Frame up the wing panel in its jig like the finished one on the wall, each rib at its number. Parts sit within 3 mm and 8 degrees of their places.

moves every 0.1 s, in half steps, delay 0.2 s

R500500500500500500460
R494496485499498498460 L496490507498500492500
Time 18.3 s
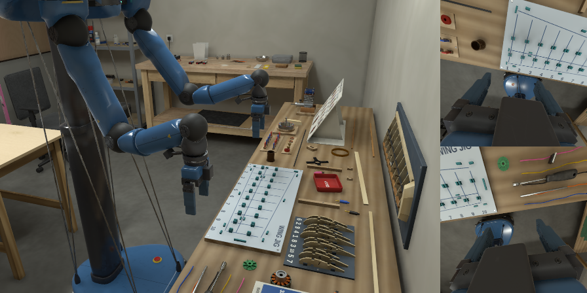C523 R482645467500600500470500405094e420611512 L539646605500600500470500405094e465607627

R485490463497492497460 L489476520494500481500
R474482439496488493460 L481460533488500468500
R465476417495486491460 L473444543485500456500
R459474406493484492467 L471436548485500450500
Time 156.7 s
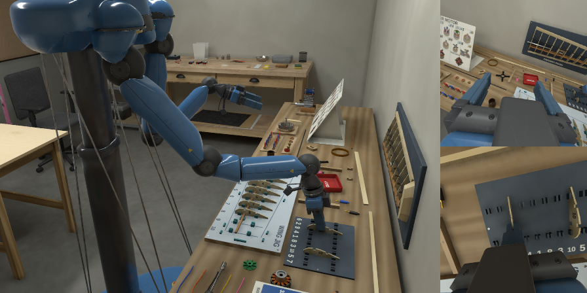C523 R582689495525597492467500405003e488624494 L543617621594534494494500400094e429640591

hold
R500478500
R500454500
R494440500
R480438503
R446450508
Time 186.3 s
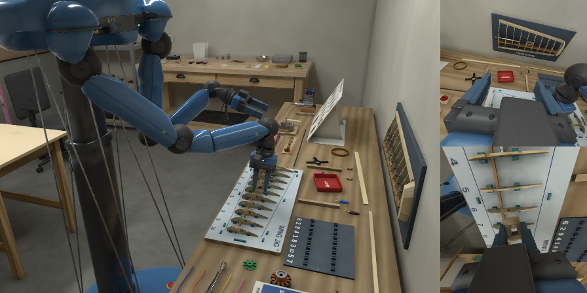C523 R534674538490599488597507476030e466614515 L544617590589534469467500406094e426640592

R501516527496508495500
R500522506
R500514500
hold
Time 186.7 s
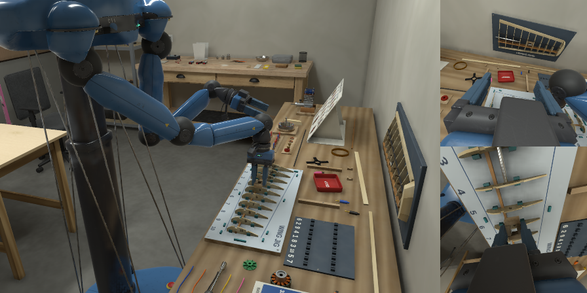C523 R535676548495598483595500468030e466610523 L544617590589534469467500406094e426640592

hold
R498500501
hold
hold
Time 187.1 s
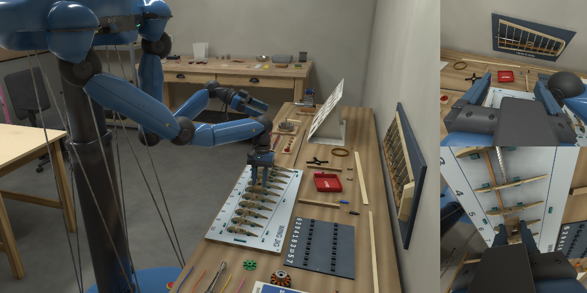C523 R535677548495599484595500468030e466610523 L544617590589534469467500406094e426640592

hold
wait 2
R500506500
R501514497
R502514499
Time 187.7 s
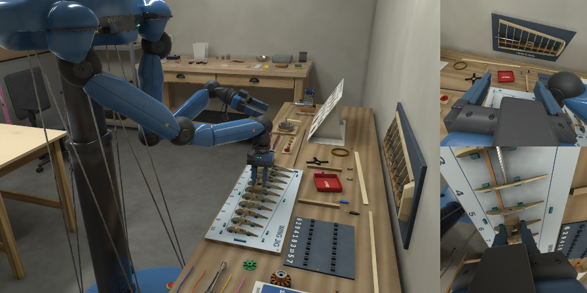C523 R535677548495599484595500468030e466610523 L544617590589534469467500406094e426640592

R501512502
R501508502504500499500
R501506502506500498500
R500506500511500496500
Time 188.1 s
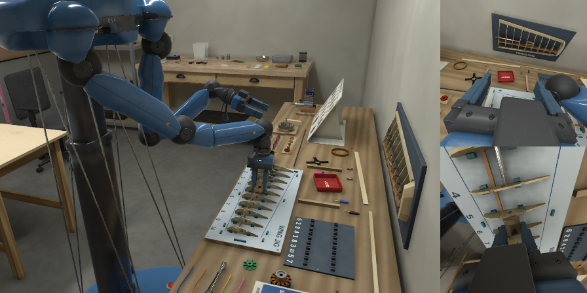C523 R535681548495599484595500468030e467609523 L544617590589534469467500406094e426640592

R499506498517500494500
R499506496519500493500
R499508498517500494500
R500516500509500497500
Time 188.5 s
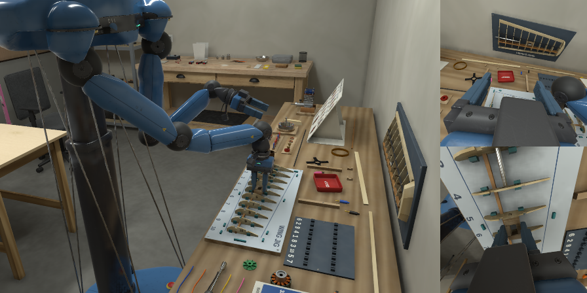C523 R535682548498600494595500468030e464614520 L544617590589534469467500406094e426640592

R500522500
R500522500
R500518500
R500510500
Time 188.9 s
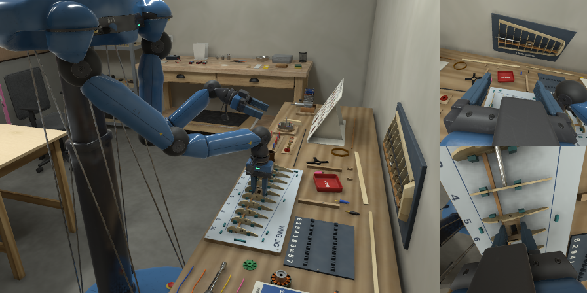C523 R535686548500600500595500468030e462617517 L544617590589534469467500406094e426640592

hold
hold
hold
R500500500500500500512
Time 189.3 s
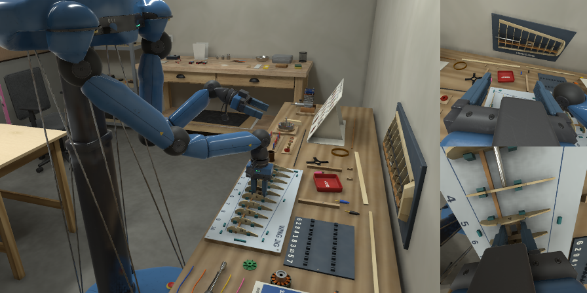C523 R535688548500600500595500468030e462617517 L544617590589534469467500406094e426640592

hold
hold
hold
hold
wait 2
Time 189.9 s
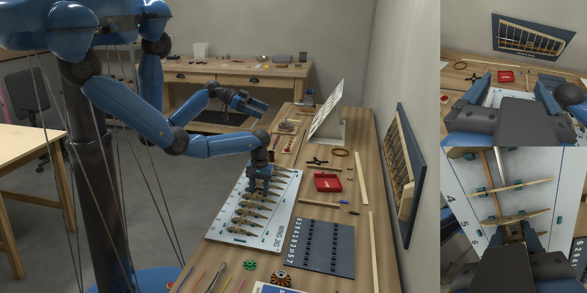C523 R535688548500600500595500468042e462617517 L544617590589534469467500406094e426640592

hold
R500478500
R499456498500502500492
R495448487500506500500
R491452469500512500500
R484466442500524500500
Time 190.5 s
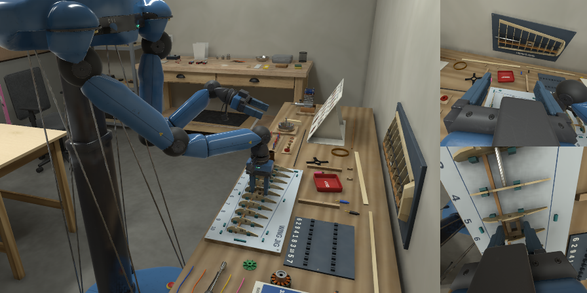C523 R535683548501600500595499467042e461617517 L544617590589534469467500406094e426640592

R479480416500536500500
R476492402500542500500
R475496399500544500500
R473498399500544500500
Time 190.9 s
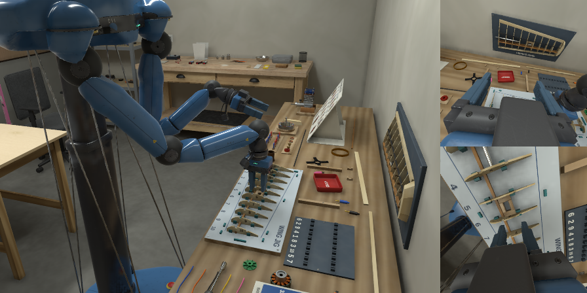C523 R532675535501600500587499451034e456623510 L544617590589534469467500406094e426640592

R474500401498544501500
R476500402498544501500
R476500402499542498500
R475500401499542498500
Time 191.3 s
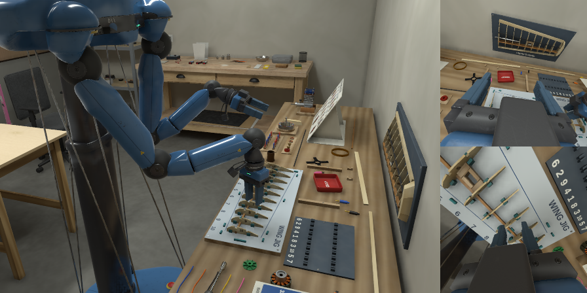C523 R527675513501600500566499425034e448630500 L544617590589534469467500406094e426640592

R475500401500544500500
R474498401500544500500
R474496401500542500500
R474496403500542500500
